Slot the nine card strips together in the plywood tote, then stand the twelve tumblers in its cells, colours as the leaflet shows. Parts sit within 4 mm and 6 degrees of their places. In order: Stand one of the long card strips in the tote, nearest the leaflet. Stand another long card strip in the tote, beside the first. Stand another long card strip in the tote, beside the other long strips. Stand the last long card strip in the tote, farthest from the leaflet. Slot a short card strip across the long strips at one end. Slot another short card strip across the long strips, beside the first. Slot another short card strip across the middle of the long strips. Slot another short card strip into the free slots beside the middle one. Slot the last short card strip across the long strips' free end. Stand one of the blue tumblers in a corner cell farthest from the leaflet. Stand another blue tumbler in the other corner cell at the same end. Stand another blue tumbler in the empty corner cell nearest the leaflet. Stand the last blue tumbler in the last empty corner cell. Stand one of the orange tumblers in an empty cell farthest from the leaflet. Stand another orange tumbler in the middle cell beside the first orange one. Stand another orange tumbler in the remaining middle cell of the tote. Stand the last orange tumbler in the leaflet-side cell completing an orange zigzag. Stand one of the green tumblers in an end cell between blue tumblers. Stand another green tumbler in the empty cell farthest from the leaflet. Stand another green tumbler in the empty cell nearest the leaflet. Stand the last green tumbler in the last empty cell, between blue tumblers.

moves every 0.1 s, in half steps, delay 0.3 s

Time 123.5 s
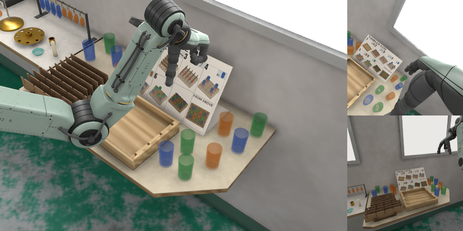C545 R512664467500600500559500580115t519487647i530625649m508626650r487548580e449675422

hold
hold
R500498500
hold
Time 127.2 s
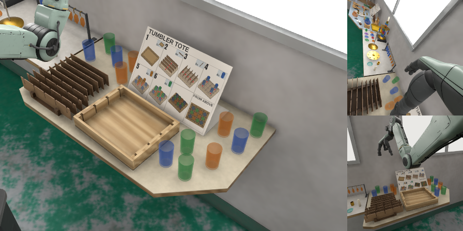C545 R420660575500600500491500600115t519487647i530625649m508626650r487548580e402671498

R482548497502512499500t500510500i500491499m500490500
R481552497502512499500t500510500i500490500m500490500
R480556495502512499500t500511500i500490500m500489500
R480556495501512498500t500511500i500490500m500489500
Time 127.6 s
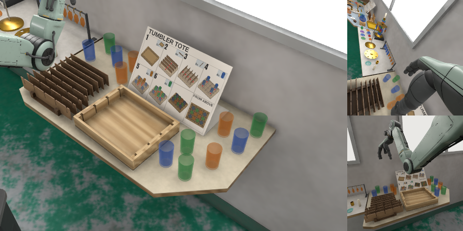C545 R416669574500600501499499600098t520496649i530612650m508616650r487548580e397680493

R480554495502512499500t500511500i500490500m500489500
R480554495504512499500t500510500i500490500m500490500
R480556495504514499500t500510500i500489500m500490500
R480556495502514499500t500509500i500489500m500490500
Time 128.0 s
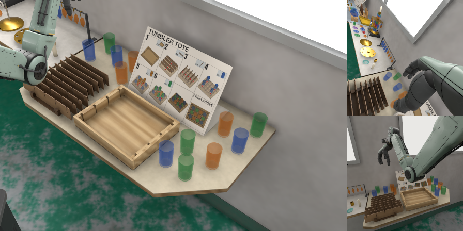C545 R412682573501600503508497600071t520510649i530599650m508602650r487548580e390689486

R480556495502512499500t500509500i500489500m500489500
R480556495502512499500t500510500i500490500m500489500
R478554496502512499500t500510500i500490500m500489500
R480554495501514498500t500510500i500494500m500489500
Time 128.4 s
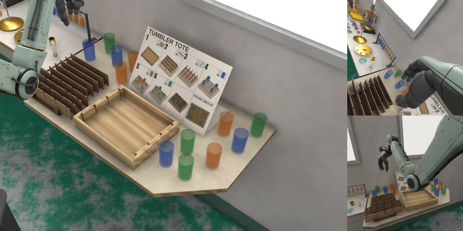C545 R408694572502600505519495598045t520522649i530585650m508588650r487548580e383697478

R480554495503514497500t500511500i500494500m500495500
R480554495504512499500t500507500i500495500m500495500
R480556495502512499500t500504500m500496500
R482556495502512499500t500502499i500498499m500498499
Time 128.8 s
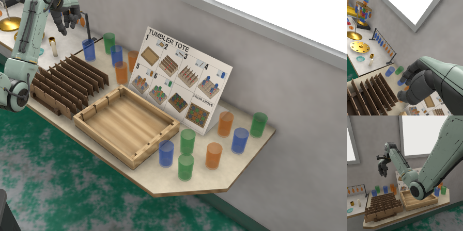C545 R404705572503600506527494596023t520533649i530574650m508576650r487548580e378701472

R480556495502512499500t500509497i500496498m500496498r500501498
R480554495504514499500t500502500i500501500m500499500r500501500
R478554496504512499500m500500501r500500501
R480556495502512499500i500502501
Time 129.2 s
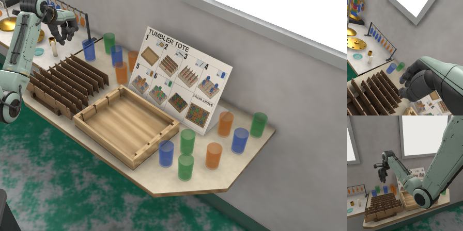C545 R399719571504600507538492592009t520541648i530569650m508570649r487548580e372706463

R480554495502512499500t500499500
R480556495504512499500
R480554495504514499500
R480554495502514499500
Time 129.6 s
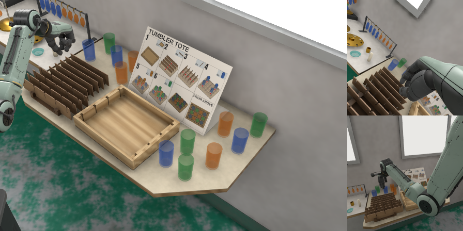C545 R395731570506599508547490588008t520543649i530570650m508570650r487548580e368709456

R482552497502510499500
R484552496502508499500
R486550496502510499500
R487546497502508499500
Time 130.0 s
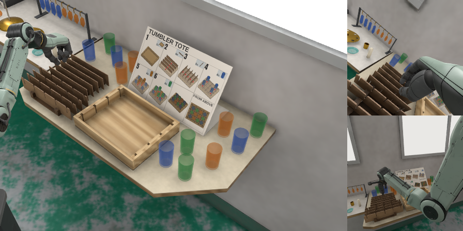C545 R391742569507599510555488583008t520542648i530570650m508570650r487548580e366710453

R491538498502506499500
R495530497
R496526499
R498520501
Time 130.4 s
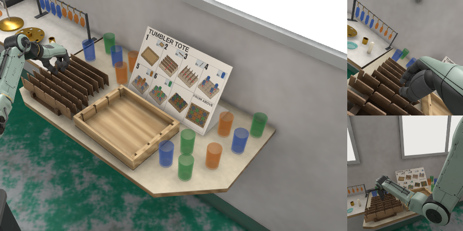C545 R388753568508599510560487579008t520542648i530570650m508570650r487548580e365711451

R500512500
hold
hold
R500498500500502500500
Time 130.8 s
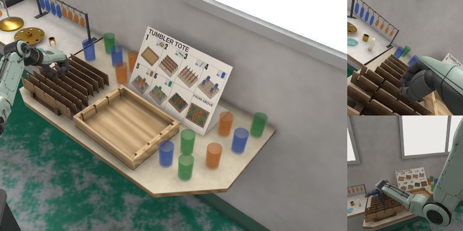C545 R387760568508599511561486578008t520542648i530570650m508570650r487548580e364711450

hold
hold
hold
R508512498
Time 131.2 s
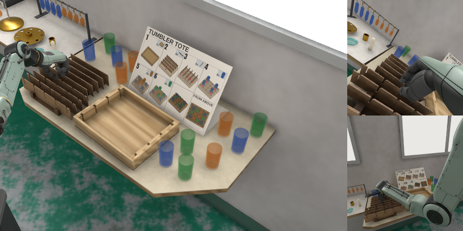C545 R387760568508599511562486578008t520542648i530570650m508570650r487548580e364711450

R513524496
R511530495500502500500
R505530496
R499524498
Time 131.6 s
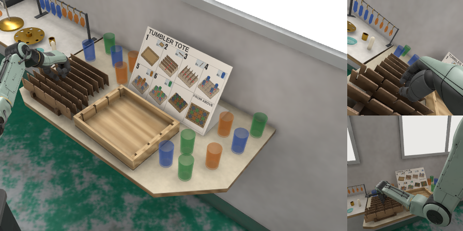C545 R388762568508599511562486577008t520542648i530570650m508570650r487548580e365711450

R497516497
R497508497
hold
hold
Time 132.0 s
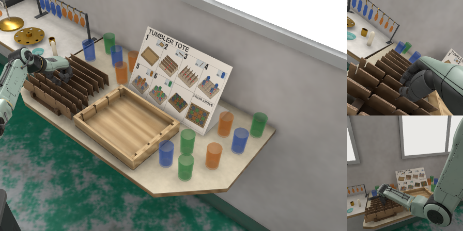C545 R389767568509599511562486577008t520542648i530570650m508570650r487548580e365711449

Rt500501500i500498500m500498500
Rt500504500i500495500m500495500
Ri500494500m500495500
Rt500504501i500494500m500495500
R500498500t500504500i500499499m500500499
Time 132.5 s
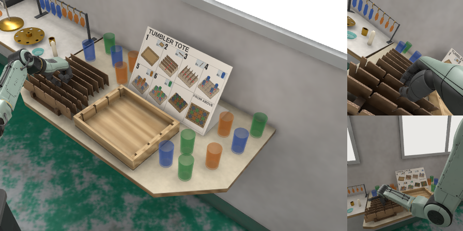C545 R388768567509599511562486577006t520543648i530569650m508568650r487548580e365711449

R500488500t500503499i500497499m500498499r500500499
R500472500t500507497i499495498m500495498r500500497
R500448500t501511495i498492497m499493496r500500496
R500432500m499494497r500500496
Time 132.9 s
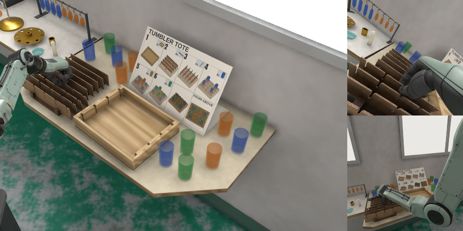C545 R388768567509599511562486577000t520546649i531565650m508566650r487548580e365711449

R500422500t501513496m499494498r500500496
R500420500i499494498r500500497
R500432500r500500497
R500450500m500494497r500501497
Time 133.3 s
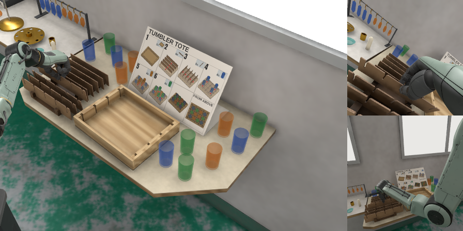C545 R388755567509599511562486577000t519546648i530563650m508564649r487548575e365711449

R500472500
Rr500501497
hold
hold
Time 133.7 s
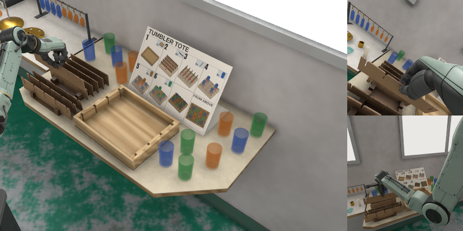C545 R388742567509599511562486577000t520546649i531563650m508564650r487549571e365710452

Rr499502499
hold
R508500498
R535500490
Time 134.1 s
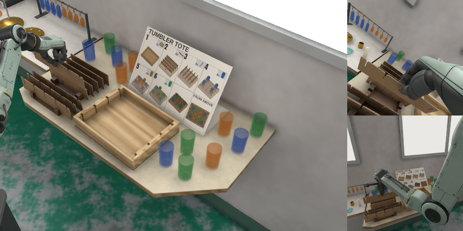C545 R388741567509599511562486577000t520546649i531563650m508564650r487550568e365710452

R563500480
R584500472498502501500
R595500469498502499500
R599500468498502499500
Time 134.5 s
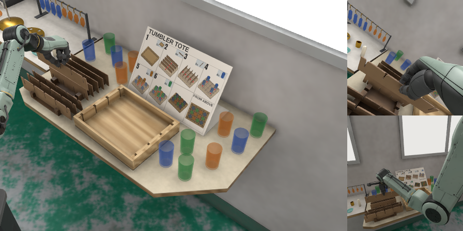C545 R396741565509599511562486577000t520546649i531563650m508564650r486552568e366711450

R597500468498502499500
R597498468498502499500
R597498468
R597500468498502499500
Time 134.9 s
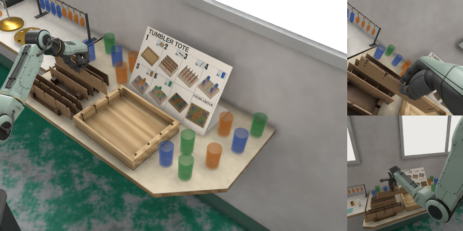C545 R415741558509599509563488576000t520546649i531563650m508564650r486552568e370711448

R597500468
R597500468498502499500
R597500468
R597498468498502499500
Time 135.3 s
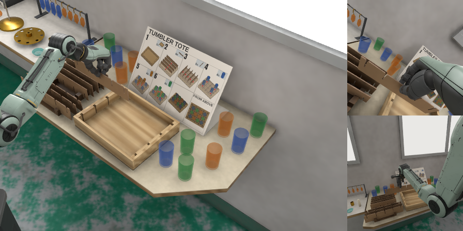C545 R439741550509599507564489576000t520546649i531563650m508564650r486552568e377710449

R597498468
R597502468498502499500
R593508470t502513495r500500499
R574528475499502498500
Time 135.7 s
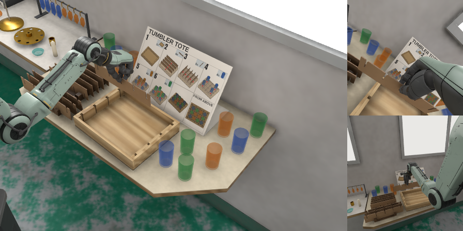C545 R461741543509599505565490576000t520546649i531563650m508564650r486552568e386708451

R550546484499502498500
R523546492
R503538497
R496522501
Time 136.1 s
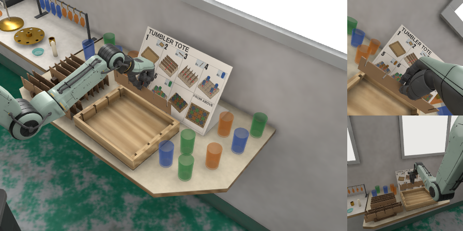C545 R478747538509600504566491575000t520546648i531563650m508564650r486552567e394705452

hold
hold
hold
hold
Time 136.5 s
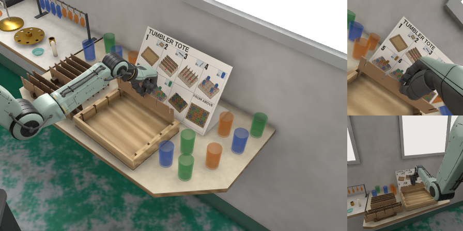C545 R479752537509599504566491575000t520546648i531563650m508564650r486552567e394706452

R498508499499500498500
R497514497501500498500
R497516497
R500512500
R499508502
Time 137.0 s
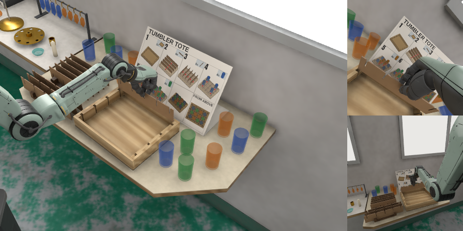C545 R478754537510599504566490575000t520546648i531563650m508564650r486552567e393706451

R499506502
R500510500501500502500
R501514498503500503500
R503520497
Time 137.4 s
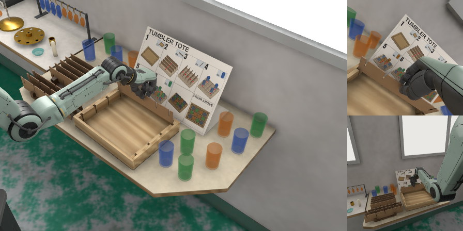C545 R478756537511599504566490575000t520546648i531563650m508564650r486552567e392706451

R503526497503500503500
R502530499
R500528500
R498524501
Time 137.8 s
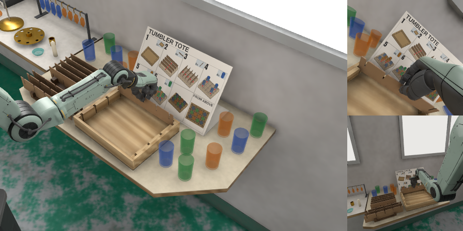C545 R478760537509599506566490575000t520546648i531563650m508564650r486552567e393706451

R498520499
R500512500
hold
hold
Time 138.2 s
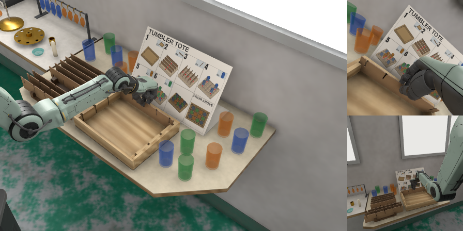C545 R479767537508599507566490575000t520546648i531563650m508564650r486552567e393706451

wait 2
Rt501507498i499497499m500497499
Rt501500500i500499500m500499500
Rt500499500i500501500m500501500
hold
Rt500500499i500501500m500501500
Rt500499500i500502500m500502500
Rt500495500i500507500m500506500r500500501
